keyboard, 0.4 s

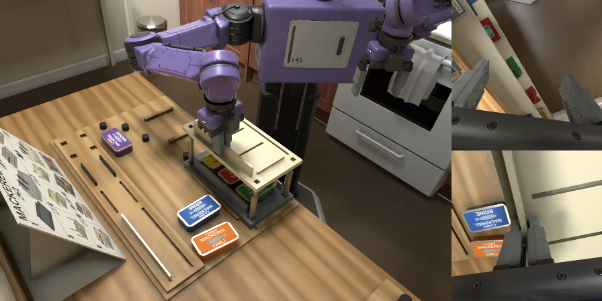R 14 585 663, 5 100 5, 76 -7 64, 10. L 402 499 805, 0 100 0, 100 0 4, 94. Base. Camera 757, 3 67 74, 100 -4 0

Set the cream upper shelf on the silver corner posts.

R> a2 f3 s1 l1 x10
